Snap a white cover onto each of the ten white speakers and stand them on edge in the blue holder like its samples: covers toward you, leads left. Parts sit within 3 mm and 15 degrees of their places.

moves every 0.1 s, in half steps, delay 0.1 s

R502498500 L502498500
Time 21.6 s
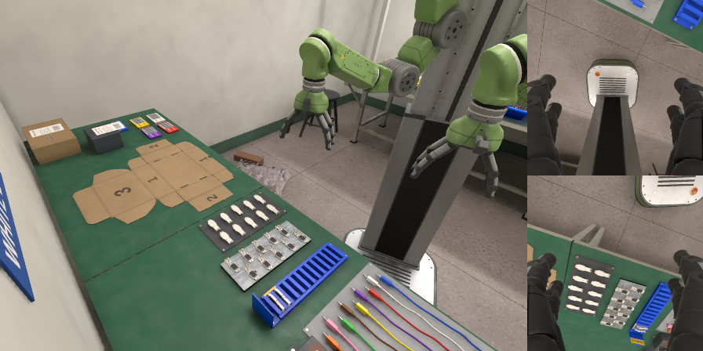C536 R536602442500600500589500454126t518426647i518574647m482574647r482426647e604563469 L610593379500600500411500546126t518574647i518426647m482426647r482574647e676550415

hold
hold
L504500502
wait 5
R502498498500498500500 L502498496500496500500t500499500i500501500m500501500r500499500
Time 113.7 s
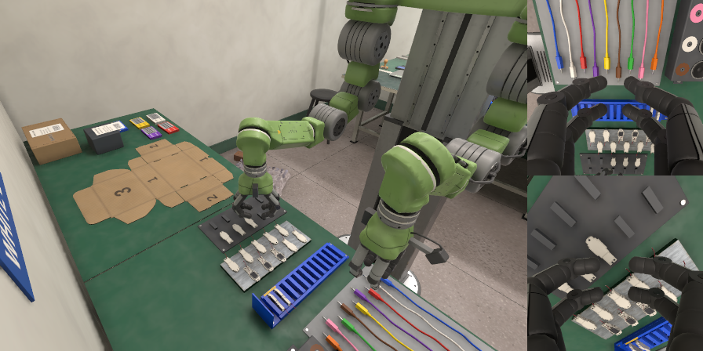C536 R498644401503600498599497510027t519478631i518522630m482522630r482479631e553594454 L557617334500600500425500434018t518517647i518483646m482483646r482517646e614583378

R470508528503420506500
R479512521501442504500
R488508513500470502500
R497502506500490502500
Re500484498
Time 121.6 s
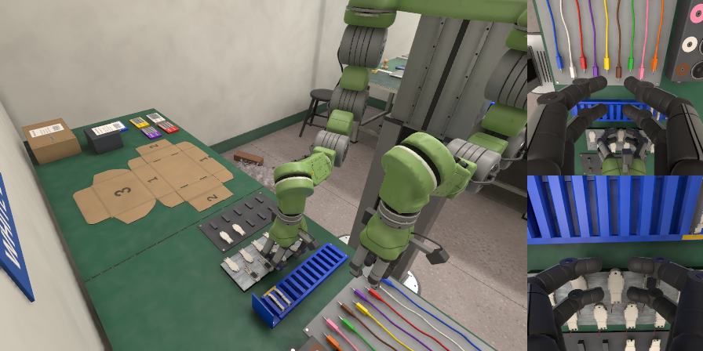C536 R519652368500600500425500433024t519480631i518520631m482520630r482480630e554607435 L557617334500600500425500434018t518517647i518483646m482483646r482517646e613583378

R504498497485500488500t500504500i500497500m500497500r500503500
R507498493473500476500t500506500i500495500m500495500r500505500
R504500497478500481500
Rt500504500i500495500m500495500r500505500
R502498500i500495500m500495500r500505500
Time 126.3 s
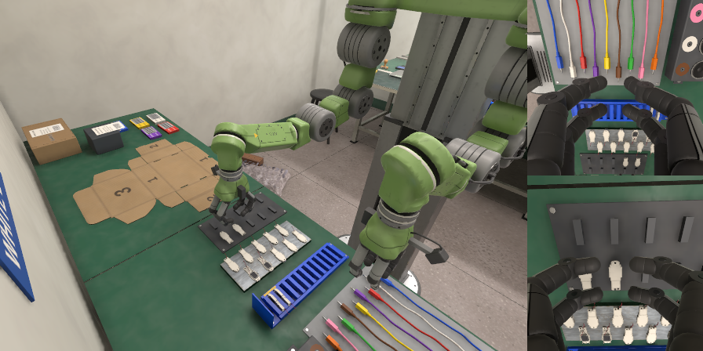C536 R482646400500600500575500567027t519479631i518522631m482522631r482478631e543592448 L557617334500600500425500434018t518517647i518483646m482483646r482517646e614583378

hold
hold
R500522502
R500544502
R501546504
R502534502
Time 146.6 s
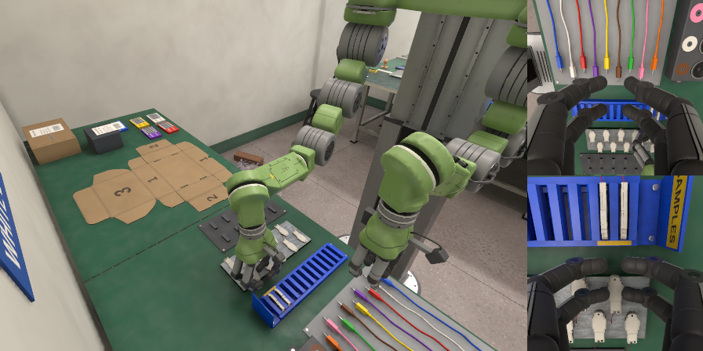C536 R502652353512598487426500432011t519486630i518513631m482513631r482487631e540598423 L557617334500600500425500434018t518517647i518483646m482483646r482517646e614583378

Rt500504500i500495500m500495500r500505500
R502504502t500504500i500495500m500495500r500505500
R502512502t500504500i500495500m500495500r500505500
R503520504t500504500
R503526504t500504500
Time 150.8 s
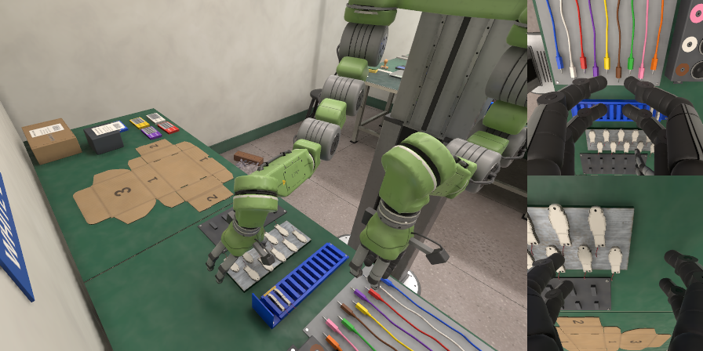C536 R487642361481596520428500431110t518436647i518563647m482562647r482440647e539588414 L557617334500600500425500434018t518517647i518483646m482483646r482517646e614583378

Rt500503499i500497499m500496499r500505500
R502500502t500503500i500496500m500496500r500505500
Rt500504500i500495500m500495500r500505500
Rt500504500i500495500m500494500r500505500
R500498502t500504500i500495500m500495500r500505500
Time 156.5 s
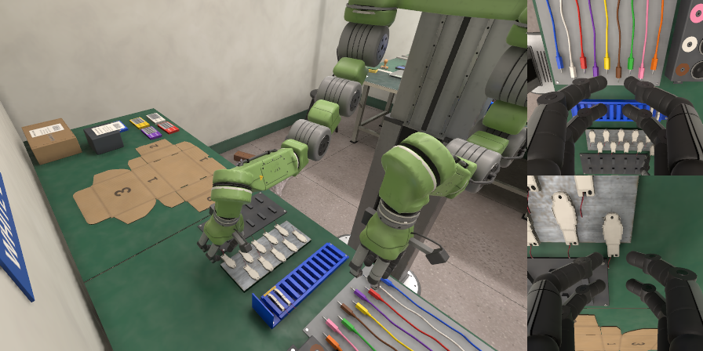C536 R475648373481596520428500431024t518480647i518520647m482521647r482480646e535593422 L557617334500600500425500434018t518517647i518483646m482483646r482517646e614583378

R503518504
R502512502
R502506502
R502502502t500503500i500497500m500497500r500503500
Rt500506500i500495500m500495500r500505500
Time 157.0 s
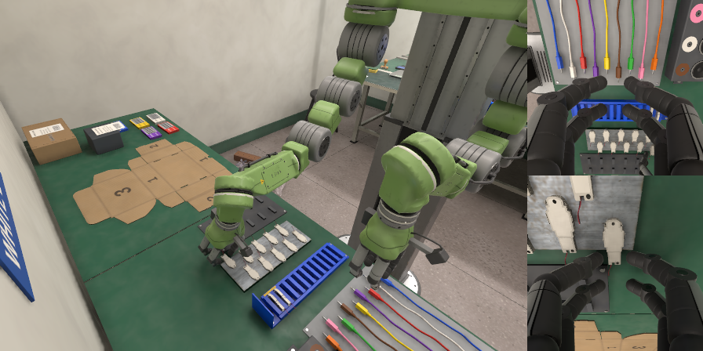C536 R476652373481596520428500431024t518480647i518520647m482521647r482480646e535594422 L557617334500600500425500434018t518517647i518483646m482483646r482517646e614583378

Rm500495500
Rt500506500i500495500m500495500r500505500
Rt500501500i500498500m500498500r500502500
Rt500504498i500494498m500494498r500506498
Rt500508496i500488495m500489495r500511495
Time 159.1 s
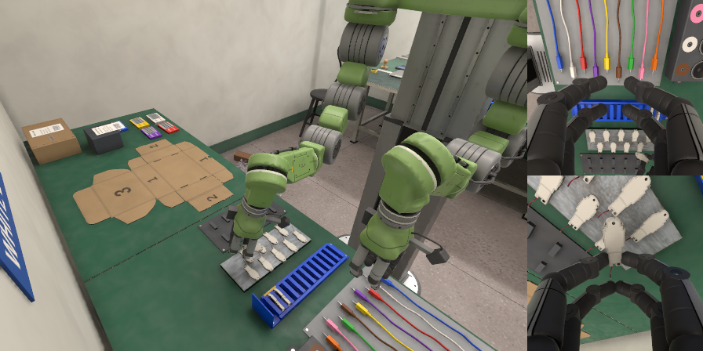C536 R490640368474596509507512401010t518488646i518514646m482506643r482494643e545598425 L557617334500600500425500434018t518517647i518483646m482483646r482517646e614583378

R554488485502406512500
R554488485500406514500
R554490485501410524500
R554492485500414534500
R554494485499418542500
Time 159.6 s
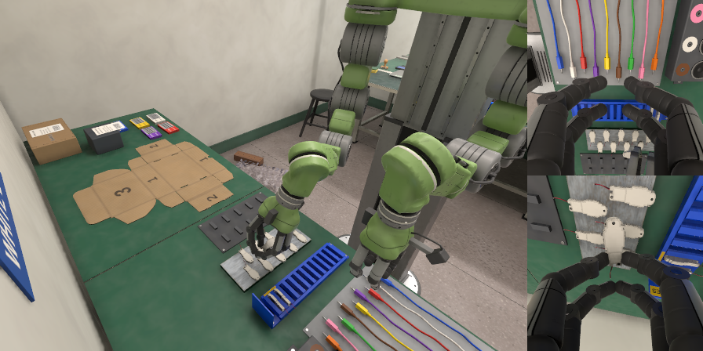C536 R504637362461591483577522439010t518488646i518514646m482506643r482494643e557608436 L557617334500600500425500434018t518517647i518483646m482483646r482517646e614583378

R552496487496418546500
R552496487497422552500
R552496487496428558500
R554500485495438566500
R552500485492448576500 L497498506
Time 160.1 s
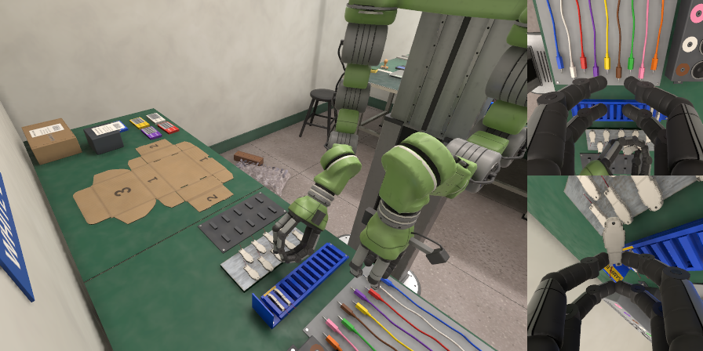C536 R517635357447568448580561498010t518488646i518514646m482506643r482494643e570618457 L557617334500600500425500434018t518517647i518483646m482483646r482517646e613583378

R552502485491452582500 L481492524
R550502484490454579500 L458484547500500498500
R542502487491462565500 L435474564499500494500
R531504492494472548500 L420470574499500490500
R517504496497484526500 L410470575500500486500
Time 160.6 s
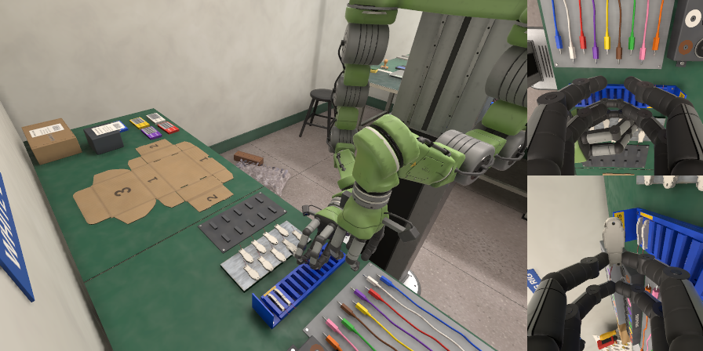C536 R530634353442525422523596514010t518488646i518514646m482506643r482494643e576623477 L546614344503600500425502434018t518517647i518483646m482483646r482517646e609579380

L404474572498502484500
R500500500498498502500 L400488568499502480500
L403508562499500478500
L419542550499500480500
Re500502500 L437574536498502484500e418522508
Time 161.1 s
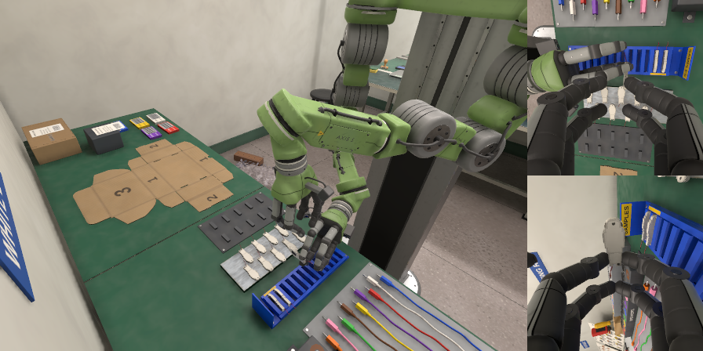C536 R531634352445520419515598514010t518488646i518514646m482506643r482494643e576623479 L521612361522597499426516435018t518517647i518483646m482483646r482517646e583563382

L465580520499500492500e451534504
Re500498498 L487564506500500498500e482540500
L502538500
hold
hold
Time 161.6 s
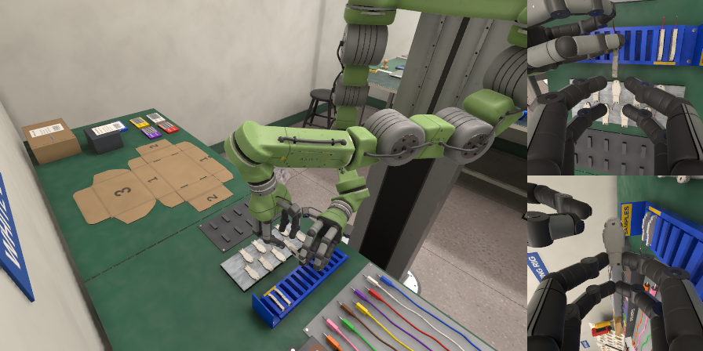C536 R531634352445520419515598514010t518488646i518514646m482506643r482494643e576623479 L514627365529596499427521435018t518517647i518483646m482483646r482517646e571569383

hold
hold
hold
hold
R504498499
hold
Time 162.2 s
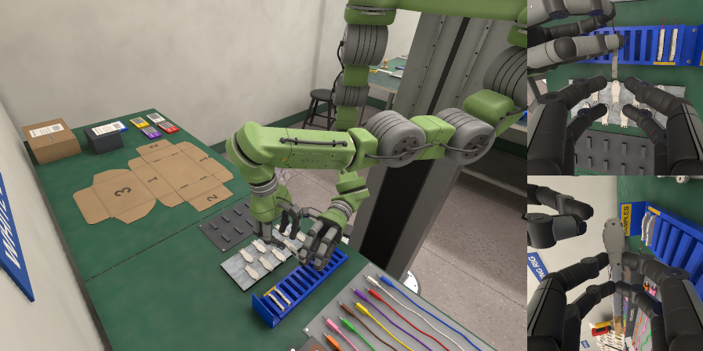C536 R531634352445520419515598514010t518488646i518514646m482506643r482494643e576623479 L514627365529596499427521435018t518517647i518483646m482483646r482517646e572570383

hold
hold
L508514501500502502500
L514526500
L514528500502504502500
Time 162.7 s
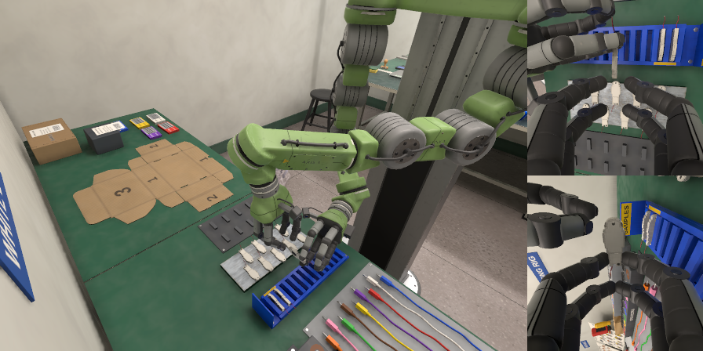C536 R531634352445520419515598514010t518488646i518514646m482506643r482494643e576623479 L515629365528596498426521436018t518517647i518483646m482483646r482517646e572571384

L512520502
L508512501e504502501
Re500496498 L504506501t500497500i500502500m500502500r500498500e500492500
Lt500495500i500505500m500505500r500495500
L504500501t500495500
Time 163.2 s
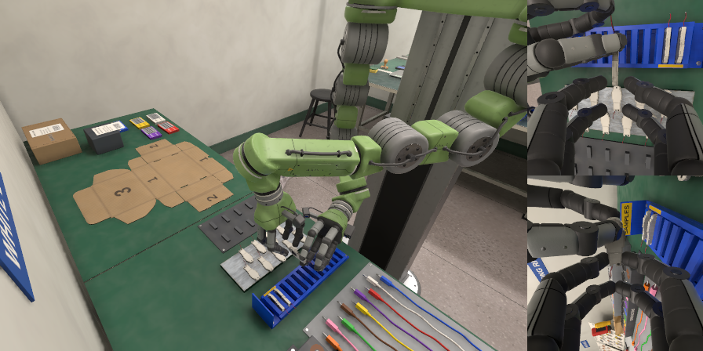C536 R531634352445520419515598514010t518488646i518514646m482506643r482494643e576622479 L517633365528596499425521437016t518516647i518484646m482484646r482516646e575574384

Lt500495500i500505500m500505500r500495500
Lt500495500i500505500m500505500r500495500
Lt500495500i500505500m500505500r500495500
Lt500495500i500505500m500505500r500495500
Lt500500499i500500499m500505500r500495500
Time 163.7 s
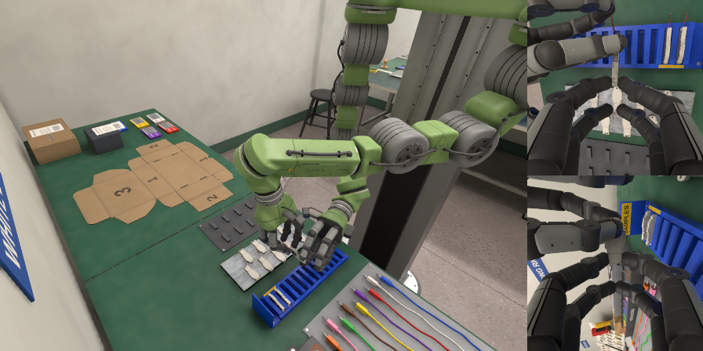C536 R531634352445520419515598514010t518488646i518514646m482506643r482494643e576623479 L517633365527596499425520437003t518509647i518489647m482491647r482509647e575574384

Lt500497498i500505498m500503499r500497499
Lt500492496i500511495m500508496r500492496
Rt500507497i500488495m500495498r500506498 Lt500488495i500517493m500514493r500486493
Rt500503499i500496498m500498499r500502499 Lt500487494i500518492m500515492r500485492
Rt500499500i500501500m500501500r500499500
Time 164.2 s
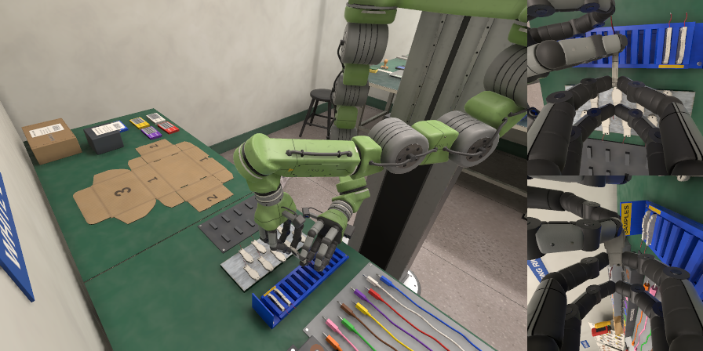C536 R531634352445520419515598514009t518488646i518514646m482506643r482494643e576623479 L517633365528596499425520437001t518508646i518491646m482494646r482506646e575574384

Rt500499500i500501500m500501500
Rt500498500i500501500m500502500r500498500 Li500517492
Rt500498500i500502500m500502500r500498500
Rt500497500i500503500m500503500r500497500
Rm500504500r500496500
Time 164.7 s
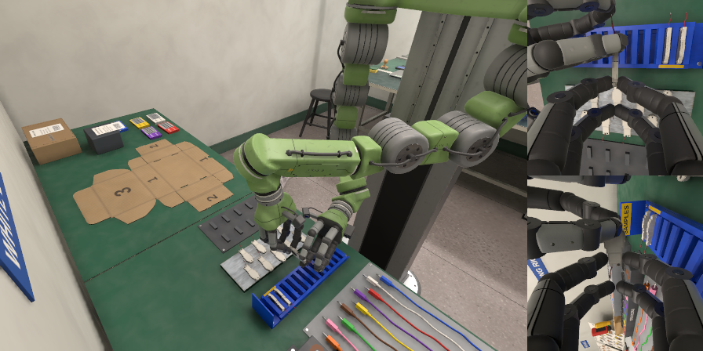C536 R531634352445520419515598514015t518485646i518516646m482509643r482491643e576623479 L517633365527596499425520437001t518508646i518491646m482495646r482505646e575574384

Rt500498500m500506502r500494502
Rt500498500m500507502r500493502
Rm500506502r500494502
Rm500505501r500496501
R502500502m500503501r500497501
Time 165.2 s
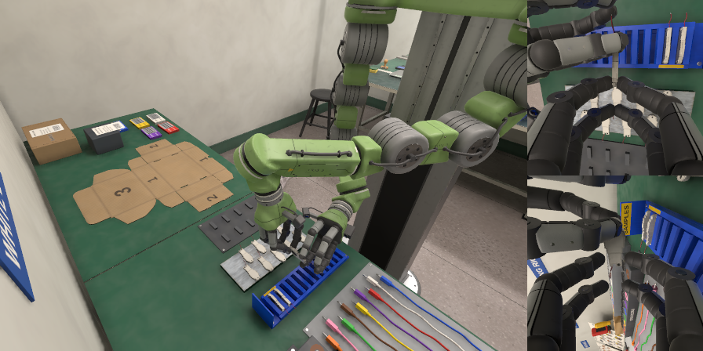C536 R531634352445520419515598514021t518482646i518518646m482516645r482484645e576623479 L517633365527596499425520437001t518508646i518491646m482495646r482505646e575574384

R509500511m500502501r500498501
R519498527
R538496551
R545496574 L504500499
R518494597 L508502487499500506500
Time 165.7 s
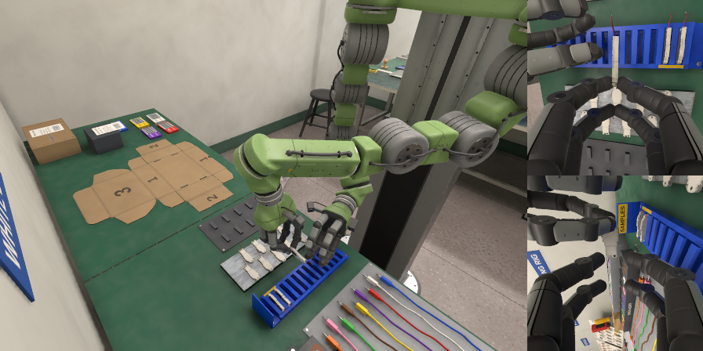C536 R536634360445520419515598514021t518481646i518518646m482519646r482481646e576622485 L517633365528596499425521437001t518508646i518491646m482495646r482505646e575574384

R478490610500504498500 L509504475496500514500
R446488602501522490500 L505512464495498524500
R433486582501546478500 L495520461496496532500
R432488556502566468500 L487528460495496538500
R437488538501576460500 L484532466495496536500
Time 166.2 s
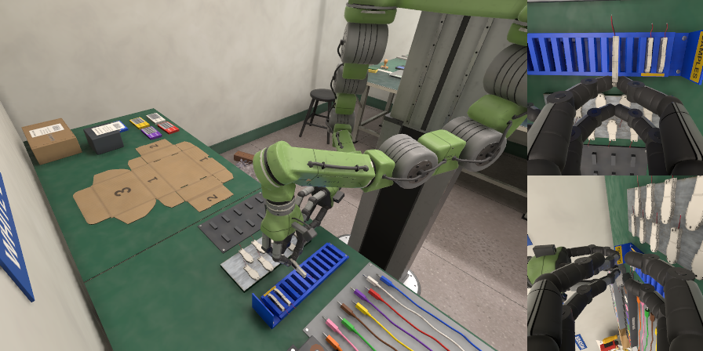C536 R526632385432528433529595510021t518481646i518518646m482519646r482481646e579617504 L516637357509600496424504435001t518508646i518491646m482495646r482505646e582584382

R444490527501574450500 L487532478497498526500
R449490524500570439500 L491526491498498516500
R451490520497564433500 L498514500499498508500
R451490518495562431500
R452492516493560429500 L502498500
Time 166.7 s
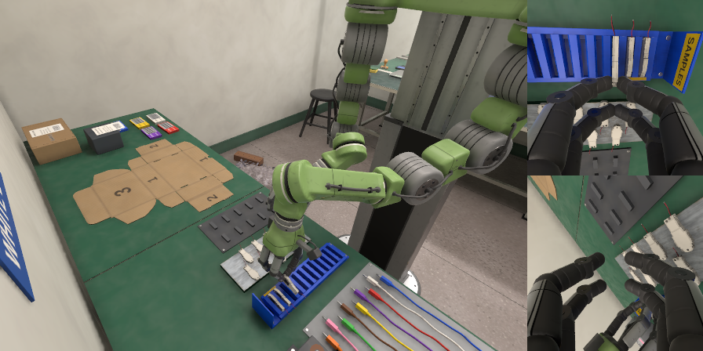C536 R511631393428566478570569479021t518481646i518519646m482519646r482481646e576619478 L513643353492599493426490433001t518508646i518491646m482495646r482505646e590595382

R450494512495558429500
R450496510500544423500
R452498510502528422500
R461502509503516432500
R473508509503510448500
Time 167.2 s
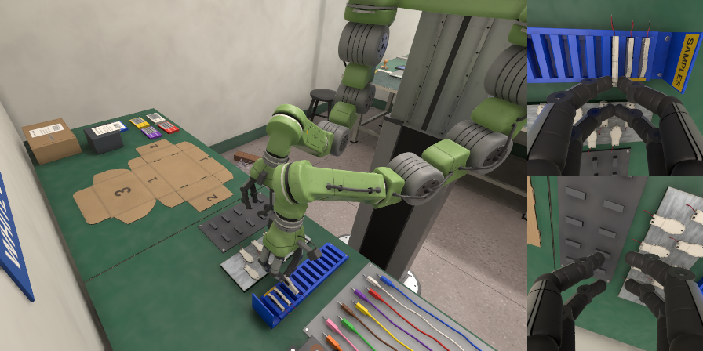C536 R499631397481598499584515448021t518481646i518519646m482519646r482481646e558607451 L513643352492599493426490433001t518508646i518491646m482495646r482505646e590595382

R489510507502506470500
hold
hold
R504498501
hold
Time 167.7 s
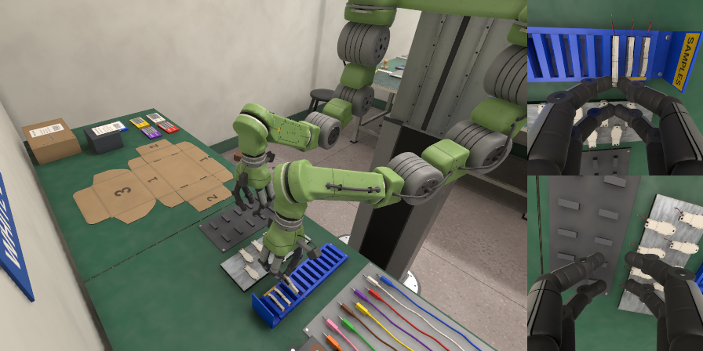C536 R497633397500600501583501445021t518481646i518519646m482519646r482481646e549598447 L513643353492599493426490434001t518508646i518491646m482495646r482505646e590595382

hold
L502500500
L502500498
hold
hold
hold
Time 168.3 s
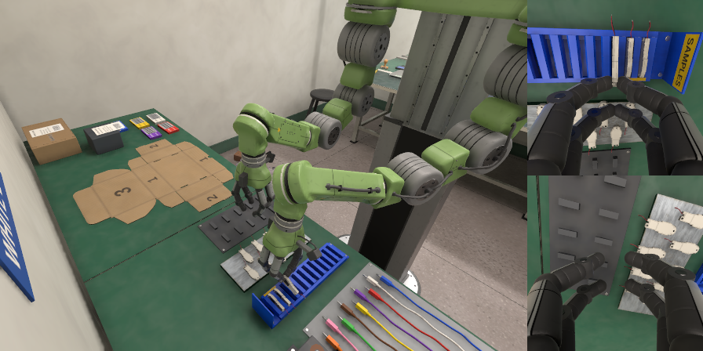C536 R497633397500600501583501445021t518481646i518519646m482519646r482481646e549598447 L513643352492599493426490433001t518508646i518491646m482495646r482505646e590595382

L502512500
L500522502498502500500
L502524502
L500520502
L502516502
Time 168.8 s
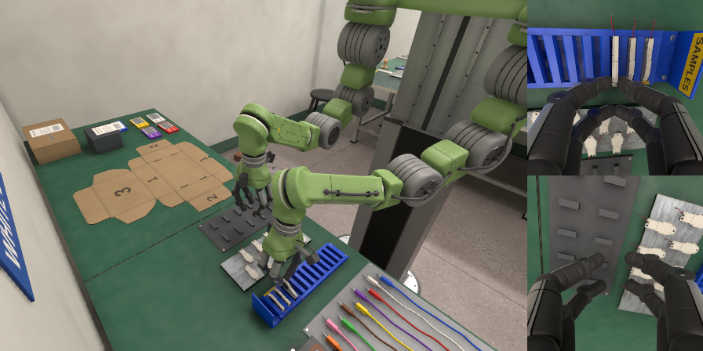C536 R497633397500600501583501445021t518481646i518519646m482519646r482481646e549598447 L513648353492599493425489434001t518508646i518491646m482495646r482505646e590596382

L502508500
L504504499
L506502497
hold
Lt500491496i500513494m500510495r500490495
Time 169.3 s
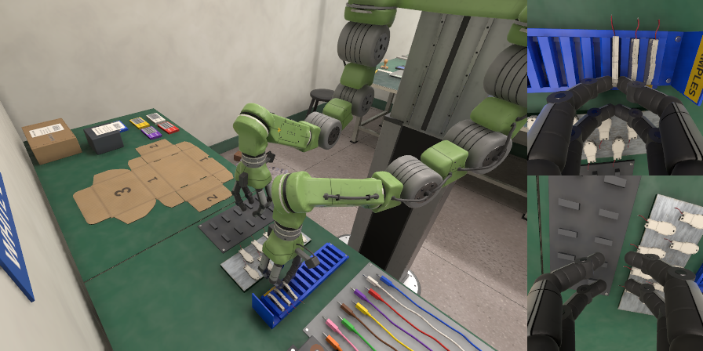C536 R497633398500600501583501445021t518481646i518519646m482519646r482481646e549598447 L513650352492599493425489434001t518508646i518491646m482495646r482505646e590597382

Lt500497499i500505499m500504499r500496499
L506500501t500501500i500499500m500499500r500501500
Lt500501500m500499500r500501500
Lt500501500i500498500m500498500r500502500
L504490501t500502499i500497500m500498499r500502499
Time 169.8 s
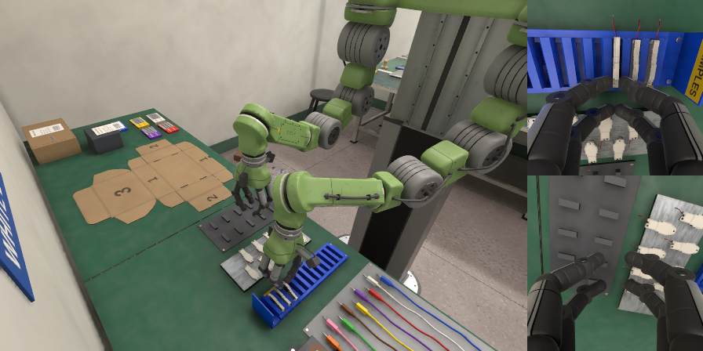C536 R497633398500600501583501445021t518481646i518519646m482519646r482481646e549598447 L513650352492599492425489434004t518510647i518490646m482492646r482508646e591597382

R502498498500504500500 L506476499t500501499
R502500486502526502500t500503499i500495499m500495499r500505499 L523440491t500507500i500493500m500492500r500508500
R502502470503552506500t500501500i500499500m500499500r500501500 L547412480502500498500t500506500i500495500
R502504456507576511500t500503499i500495498m500494498r500505498 L571410469504500497500m500493501r500507501
R503506448506590513500t500499501i500502501m500501501r500498501 L586422461505500495500
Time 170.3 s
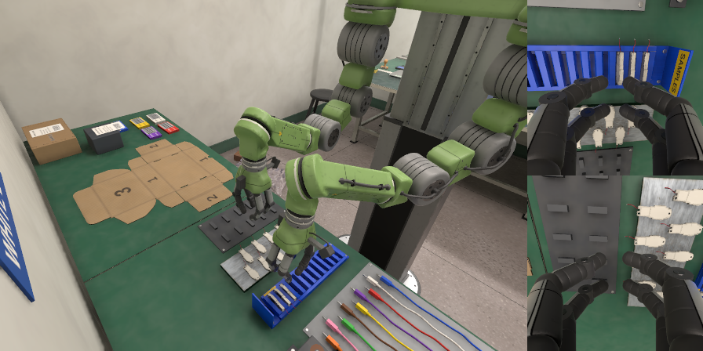C536 R496634393497600503566504425017t518483646i518516646m482517646r482484646e548599445 L520637350492599493425490434016t518516647i518484647m482486646r482514646e593595382

R503508446506598517500r500498501 L596434456505500493500
R501508446504600519500m500503501 L601442455505500493500
R501510446501598520500 L605450453505500493500e559444494
R501512446499598524500 L603456455505500493500e557440495
R501514448497598526500e496508469 L588466463505500493500e543458496
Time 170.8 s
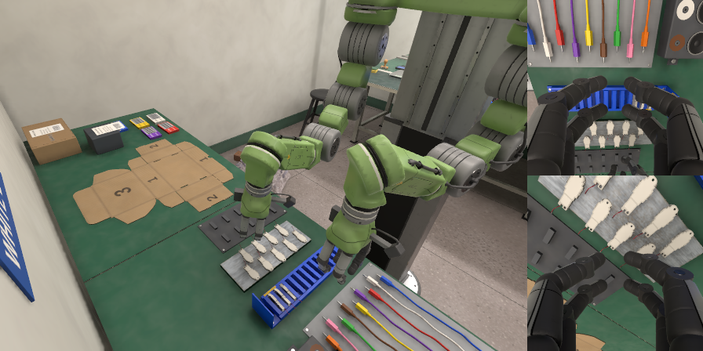C536 R496637377488598515474512404020t518482647i518518647m482518647r482482647e545600429 L548620337497600498425496434018t518517646i518483647m482484646r482517646e611583379

R501516450495594526500 L566476472
R499518458495576522500 L534484484
R500520472496554516500 L513496496
R500514488497528510500 L502500502
L501498504500500498500
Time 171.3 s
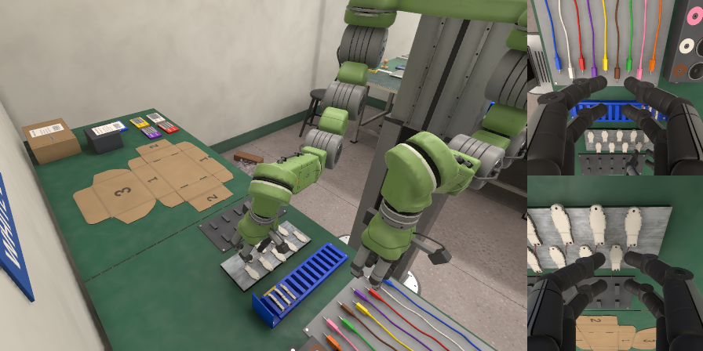C536 R496642368483596522424501435020t518482647i518518647m482518647r482482647e544599420 L557617333499600499425499434018t518517646i518483647m482484646r482517646e615580379

hold
hold
R502498502
L500500502
R502506500t500505500i500495500m500495500r500505500
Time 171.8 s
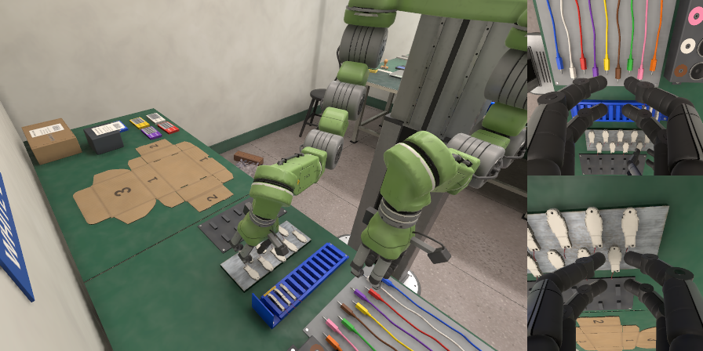C536 R496642368482596521423500436020t518482647i518518647m482518647r482482647e545599420 L557617333500600500425499434018t518517646i518483647m482484646r482517646e615580379

R502520502
R502528502t500506500i500495500m500495500r500505500
R502528502500498500500t500506500i500494500m500495500r500505500
R502522502t500505500i500495500m500495500r500505500
R502514502t500505500i500494500m500495500r500505500
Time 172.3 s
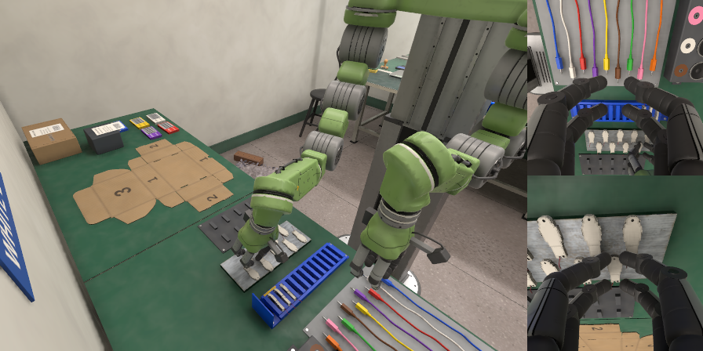C536 R496648368482596521424500435005t518490647i518512647m482512647r482488647e545600420 L557617333500600500425499434018t518517646i518483647m482484646r482517646e614580379

R502508502t500505500i500494500m500495500r500506500
Ri500495500m500495500r500506500
R499500506t501504498i500495498m500495498r500505498
R493498511t501505498i500493497m500493497r500506497
R488498517t500505498i500493497r500506497
